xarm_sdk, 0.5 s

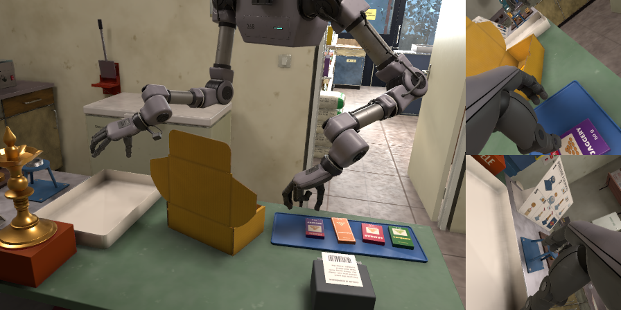R 547 -252 146, 12 -47 -87, 95 -22 24, 96, tips 15 -12 123, 26 105 124, 5 106 125, -16 106 122, -40 102 103. L 265 340 85, 0 -1 -100, -56 83 -1, 61, tips 15 -9 124, 24 -85 125, 5 -85 125, -11 -40 66, -27 -37 60. Base. Camera 1124 887 607, -67 -66 -35, -71 71 3
right.set_servo_cartesian([546.6, -251.8, 146.3, 164.4, 25.0, 70.5])
right.set_gripper_position(850)
right.move_thumb(15.0, -12.0, 123.1)
right.move_index(25.9, 105.4, 124.4)
right.move_middle(5.0, 106.3, 125.3)
right.move_ring(-16.1, 106.2, 121.7)
right.move_little(-39.7, 102.0, 103.2)
left.set_servo_cartesian([264.8, 340.0, 85.3, -179.4, -0.2, -145.7])
left.set_gripper_position(542)
left.move_thumb(14.9, -9.0, 124.4)
left.move_index(24.0, -85.0, 125.3)
left.move_middle(5.0, -85.4, 125.5)
left.move_ring(-11.3, -40.1, 66.0)
left.move_little(-27.0, -37.3, 59.9)
base.move(0.0, 0.0, 0.0)

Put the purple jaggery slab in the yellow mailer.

right.set_servo_cartesian([546.5, -252.0, 146.4, 164.4, 25.0, 70.4])
left.set_servo_cartesian([250.7, 355.9, 74.3, -179.4, -0.2, -144.5])
left.set_gripper_position(625)
left.move_thumb(14.9, -3.9, 124.4)
left.move_index(24.0, -89.6, 125.2)
left.move_middle(5.0, -89.3, 125.5)
left.move_ring(-11.6, -40.3, 66.2)
left.move_little(-26.6, -37.3, 59.8)
base.move(0.0, -0.2, 0.0)
